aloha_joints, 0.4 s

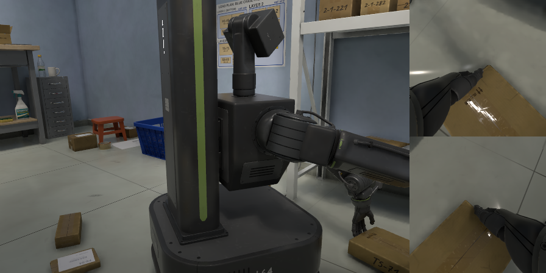R joints 74 35 -111 62 -82 44 -81, 588 -199 86, -5 72 -69, 33 -64 -69, 18, tips 51 78 71, 26 106 94, 5 112 101, -17 105 96, -38 90 82. L joints 76 7 -117 70 -109 49 -3, 550 -37 85, 29 -66 -69, 0 -73 69, 20, tips 54 -76 72, 27 -106 94, 5 -111 101, -17 -106 96, -38 -90 82. Torso joints 56. Base. Camera -312 -778 673, 29 93 -22, 95 -31 -3
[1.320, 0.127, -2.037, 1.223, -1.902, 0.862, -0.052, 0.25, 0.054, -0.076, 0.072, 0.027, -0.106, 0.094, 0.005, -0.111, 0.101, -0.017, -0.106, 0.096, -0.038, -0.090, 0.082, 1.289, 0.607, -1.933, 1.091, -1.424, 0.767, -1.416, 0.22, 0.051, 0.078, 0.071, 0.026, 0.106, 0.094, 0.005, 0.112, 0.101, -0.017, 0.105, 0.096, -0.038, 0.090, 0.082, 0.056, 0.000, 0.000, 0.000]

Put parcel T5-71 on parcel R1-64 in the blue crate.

[1.475, 0.201, -1.970, 1.420, -1.842, 0.970, -0.013, 0.04, 0.050, -0.079, 0.071, 0.026, -0.102, 0.097, 0.005, -0.106, 0.104, -0.017, -0.104, 0.097, -0.037, -0.087, 0.084, 1.476, 0.705, -1.959, 1.307, -1.418, 0.869, -1.309, 0.04, 0.050, 0.078, 0.070, 0.026, 0.102, 0.097, 0.005, 0.107, 0.103, -0.016, 0.101, 0.098, -0.037, 0.087, 0.085, 0.056, 0.000, 0.000, 0.000]
